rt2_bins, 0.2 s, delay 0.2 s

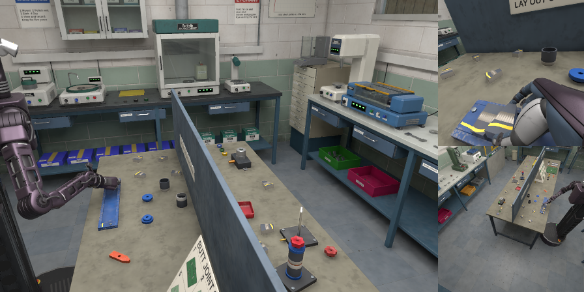R 396 -59 38, 13 72 -68, 96 -25 -8, 33, tips 12 8 104, 12 68 105, 5 38 53, -8 35 47, -18 35 42. Base. Camera 214 -1465 812, 45 80 -40, 87 -50 -1

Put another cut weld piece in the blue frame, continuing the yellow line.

0 127 129 126 130 128 128 199 128 128 128 128 128 128 128 128 128 128 128 128 128 128 128 128 128 128
